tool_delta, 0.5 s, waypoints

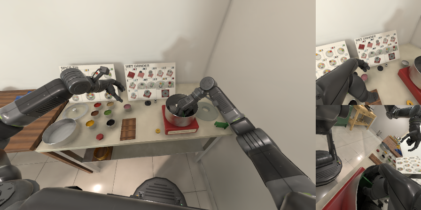R 153 509 389, -3 100 -1, -96 -3 -28, 15, tips 15 32 125, 23 62 125, 7 62 126, -10 41 65, -22 39 59. L -197 380 431, 47 88 7, 14 0 -99, 72, tips 15 -3 124, 24 -90 125, 7 -90 125, -10 -40 66, -22 -39 59. Base. Head 7 47. Camera 662, 0 73 68, 100 0 0

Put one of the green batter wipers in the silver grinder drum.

R504500484499478507500t500500500i500500500m500500500r500499501l500500500 L501501500500499500499t500500500i500500500m500499500r500500500l500500500 B500500500
